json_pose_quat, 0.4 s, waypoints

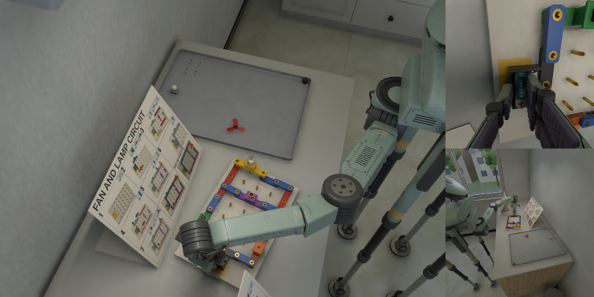R 601 490 46, -12 -23 -97, -20 -95 25, 18. Base. Camera 485 939 1227, 14 -56 -82, -96 -28 3
{"arm": {"position": [0.601, 0.490, 0.046], "rotation": [0.122, 0.985, -0.108, -0.048], "gripper": 0.018}, "base": [0.000, 0.000, 0.000]}

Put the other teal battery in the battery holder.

{"arm": {"position": [0.601, 0.489, 0.048], "rotation": [0.096, 0.989, -0.108, -0.038]}}
